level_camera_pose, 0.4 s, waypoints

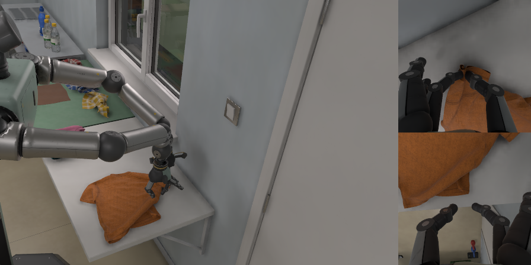R -34 1148 1229, 0 100 1, 85 0 52, 27, tips 0 -23 145, 23 103 129, 0 22 146, -23 102 129. L 5 1240 1460, 15 98 9, 11 7 -99, 0, tips 0 9 145, 23 -79 145, 0 -9 146, -23 -77 145. Base. Camera 2049, 7 55 83, 99 -12 0
R492787557500600501585500552027t500500500i500500500m500500500r500500500 L501810615515598509511507401000t500500500i500500500m500500500r500500500 B500500500

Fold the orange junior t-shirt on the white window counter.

R491796557500600501585499553027m500501500 Lt500474485m500538474
